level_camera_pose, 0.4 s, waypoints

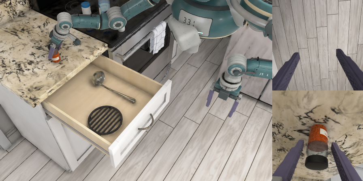R -415 769 945, -46 87 17, -34 0 -94, 60. L 314 762 583, 0 100 0, 82 0 -57, 80. Camera 999, -1 75 67, 100 1 0
R396692486454587517466500406060 L579691396500600500582500443080

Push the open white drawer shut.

R397690486454587517466500406066
